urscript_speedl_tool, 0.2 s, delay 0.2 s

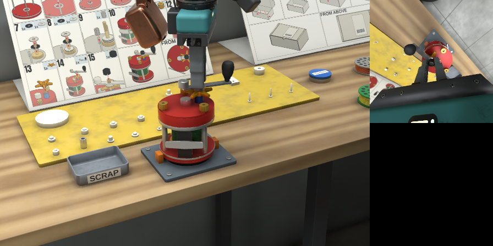R 10 370 890, 0 100 0, -16 0 -99, 17. Base. Camera 515, -1 45 89, 100 3 0

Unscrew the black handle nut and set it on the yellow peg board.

speedl(in_tool([0.000, 0.000, 0.000, 0.00, 0.00, -2.10]), a=5)
rq_move(227)
set_base([0.000, 0.000, 0.00])
